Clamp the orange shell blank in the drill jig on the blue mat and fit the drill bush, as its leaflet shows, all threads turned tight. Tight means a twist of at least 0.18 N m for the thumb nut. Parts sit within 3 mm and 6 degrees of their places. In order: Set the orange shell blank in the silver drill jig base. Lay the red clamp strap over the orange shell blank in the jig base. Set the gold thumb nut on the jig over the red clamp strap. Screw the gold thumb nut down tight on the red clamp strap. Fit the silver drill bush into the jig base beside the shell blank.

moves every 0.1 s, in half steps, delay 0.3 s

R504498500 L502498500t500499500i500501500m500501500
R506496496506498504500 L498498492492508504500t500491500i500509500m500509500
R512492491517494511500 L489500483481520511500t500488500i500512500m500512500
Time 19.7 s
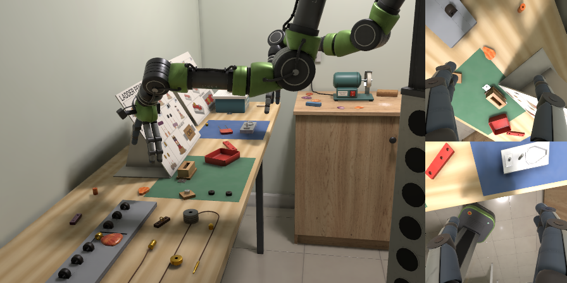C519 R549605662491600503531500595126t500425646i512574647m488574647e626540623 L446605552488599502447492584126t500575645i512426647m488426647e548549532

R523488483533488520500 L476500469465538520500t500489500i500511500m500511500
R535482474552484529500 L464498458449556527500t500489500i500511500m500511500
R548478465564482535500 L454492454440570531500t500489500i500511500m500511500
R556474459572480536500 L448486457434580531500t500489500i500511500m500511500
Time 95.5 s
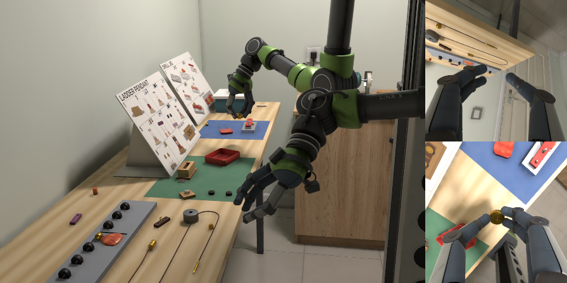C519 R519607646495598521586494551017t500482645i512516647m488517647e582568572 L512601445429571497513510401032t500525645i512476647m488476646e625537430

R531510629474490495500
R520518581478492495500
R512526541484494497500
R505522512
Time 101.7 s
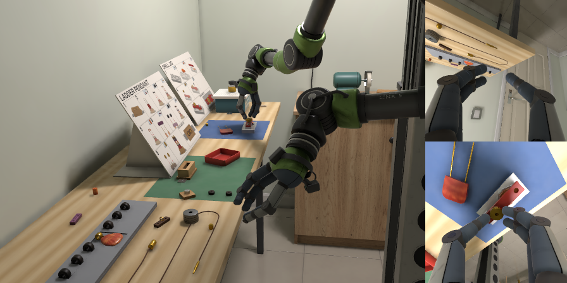C519 R529620687500600500574500567018t500482646i512517647m488518647e569551617 L512601445429571497514510401032t500525645i512476647m488476646e625537430

hold
hold
R502508498500498500500
R502516498500506500500
R502516498500548500500
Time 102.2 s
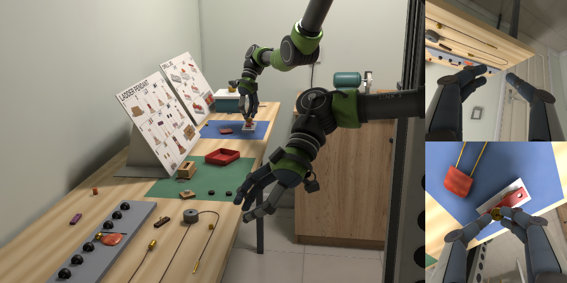C519 R529620686500600500564500576013t500484646i512515646m488514647e568549619 L512601445429571497514510401032t500525645i512476647m488476646e625537430

R500508500500596500500m500500499
R500506498500632500500
R500506498500646500500
R502506498500650502500
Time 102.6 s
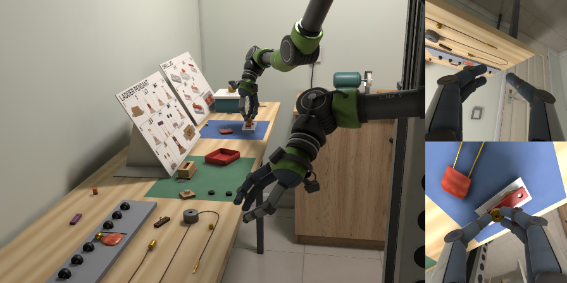C519 R529621687500600500569500572013t500484646i512514646m488514647e568550619 L512601445429571497514510401032t500525645i512476647m488476646e625537430

R500504498502652502500
R502504496502648502500t500501500
R500504496502642502500m500500501
R500496498502604502500
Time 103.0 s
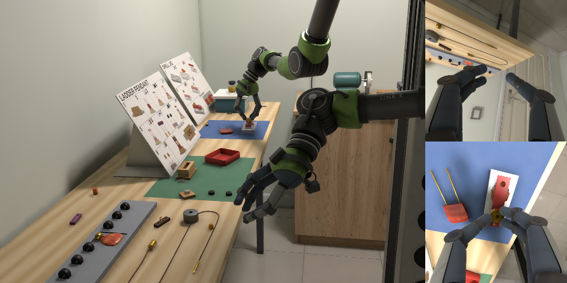C519 R529622687501600500600499503013t500484646i512514646m488515646e572558606 L512601445429571497514510401032t500525645i512476647m488476646e625537430

R500486498
R500486498502488500500t500502499
R500488498500428500500
R500494498500384500500t500501500
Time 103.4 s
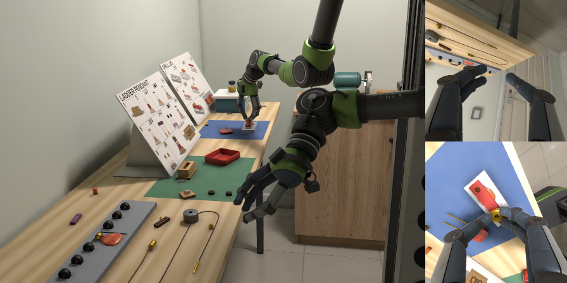C519 R529622687500600499572499431014t500484646i512514646m488515647e574563595 L512601445429571497514510401032t500525645i512476647m488476646e625537430

R500496500500362502500t500499500
R500498500500354502500
R500498500500350502500
R498498498500348502500
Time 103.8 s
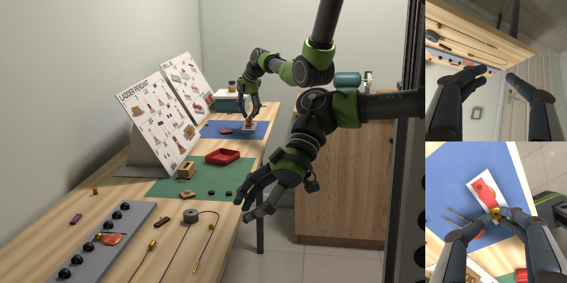C519 R529620686501600499587499450012t500485645i512514646m488515647e574562597 L512601445429571497514510401032t500525645i512476647m488476646e625537430

R498496498498350502500
R498502498498380502500
R500510496498428502500
R502516496498500500500
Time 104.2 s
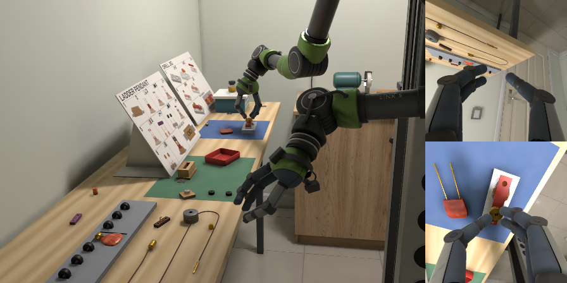C519 R529620687501600501594499533013t500484645i512514646m488515647e571556610 L512601445429571497514510401032t500525645i512476647m488476646e625537430

R502510498500568500500
R502506498500618500500
R502506498500642500500
R500504498500652500500
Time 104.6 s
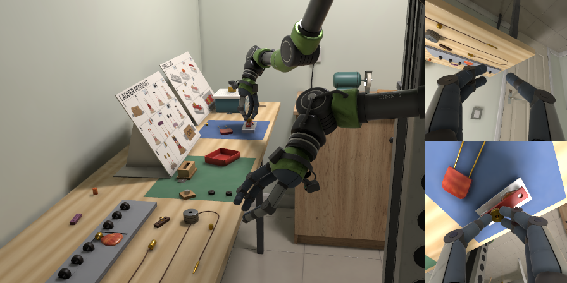C519 R529621687500600500567500574013t500484645i512514646m488515647e568550619 L512601445429571497514510401032t500525645i512476647m488476646e625537430

R500504498500654502500m500499499
R500504498502652502500t500502500
R500504498502646502500t500502501
R498500498502622502500t500502500i500499500m500498500
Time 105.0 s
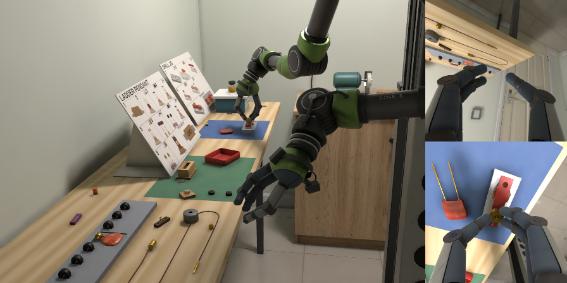C519 R529622687501600500599499512014t500483645i512514646m488515647e572557608 L512601445429571497514510401032t500525645i512476647m488476646e625537430

R498490498502578502500t500505498i500496499m500496499
R500486498502518502500m500496499
R500486498502452500500t500505498i500496499m500496499
R500490498502402500500t500501500i500498499m500499500
